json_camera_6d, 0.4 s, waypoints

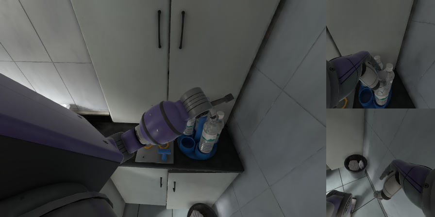R 247 735 432, -28 70 66, 80 -21 56, 25, tips 15 19 125, 15 75 126, 7 44 74, -10 40 66. L 208 35 541, 56 63 54, 2 64 -77, 14, tips 15 -27 124, 16 -66 125, 6 -45 63, -11 -43 56. Base. Head 40 40. Camera 1445, 0 -77 -64
{"right": {"position": [0.247, 0.735, 0.432], "rotation": [-0.536, -0.680, 0.500, 0.797, -0.213, 0.565], "gripper": 0.025, "thumb": [0.015, 0.019, 0.125], "index": [0.015, 0.075, 0.126], "middle": [0.007, 0.044, 0.074], "ring": [-0.010, 0.040, 0.066]}, "left": {"position": [0.208, 0.035, 0.541], "rotation": [0.828, -0.442, -0.345, 0.024, 0.643, -0.766], "gripper": 0.014, "thumb": [0.015, -0.027, 0.124], "index": [0.016, -0.066, 0.125], "middle": [0.006, -0.045, 0.063], "ring": [-0.011, -0.043, 0.056]}, "base": [0.000, 0.000, 0.000], "head": [0.698, 0.700]}

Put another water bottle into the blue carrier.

{"right": {"position": [0.248, 0.735, 0.432], "rotation": [-0.537, -0.680, 0.500, 0.797, -0.214, 0.564], "gripper": 0.025, "thumb": [0.015, 0.019, 0.125], "index": [0.015, 0.075, 0.126], "middle": [0.007, 0.044, 0.074], "ring": [-0.010, 0.040, 0.065]}, "left": {"position": [0.205, 0.034, 0.538], "rotation": [0.828, -0.442, -0.346, 0.023, 0.643, -0.765], "gripper": 0.000, "thumb": [0.019, -0.061, 0.110], "index": [0.022, -0.032, 0.110], "middle": [0.006, -0.045, 0.063], "ring": [-0.011, -0.043, 0.056]}, "base": [0.000, 0.000, 0.000], "head": [0.697, 0.699]}
